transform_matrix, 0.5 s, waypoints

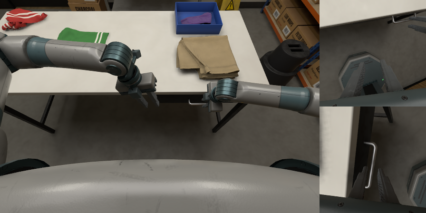R 499 -240 756, 31 1 -95, -95 -1 -31, 25. L 410 35 911, -2 -31 -95, -6 -95 31, 39. Base. Head 0 63. Camera 118 -1 1461, 45 0 -89, 0 -100 0
right matrix: 0.011 -0.951 0.310 0.499 -1.000 -0.009 0.008 -0.240 -0.005 -0.310 -0.951 0.756; gripper: 0.025
left matrix: 0.998 -0.061 -0.019 0.410 -0.064 -0.950 -0.305 0.035 0.000 0.306 -0.952 0.911; gripper: 0.039
base: 0.000 0.000 0.000
head: 0.001 1.097

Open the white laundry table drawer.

right matrix: 0.011 -0.950 0.311 0.500 -1.000 -0.009 0.008 -0.237 -0.005 -0.311 -0.950 0.756
left matrix: 0.998 -0.061 -0.020 0.410 -0.064 -0.950 -0.306 0.035 0.000 0.307 -0.952 0.911
